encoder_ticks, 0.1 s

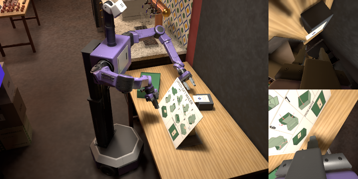R joints 114 36 49 132 -97 -81 143, 427 -143 144, 43 -13 -89, -29 -96 0, 0. L joints 94 52 50 94 77 -18 -33, 620 168 139, 64 -67 -38, 65 21 73, 47. Torso joints 810. Base. Camera 712 -1333 1279, -28 73 -62, 94 33 -3
3347,2454,2606,3546,949,1125,3669,0,3119,2640,2614,3121,2921,1848,1678,47,810,0,0,2048

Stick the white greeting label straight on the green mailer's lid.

3347,2453,2606,3548,950,1124,3671,0,3086,2591,2665,3077,2985,1918,1651,47,811,0,0,2048
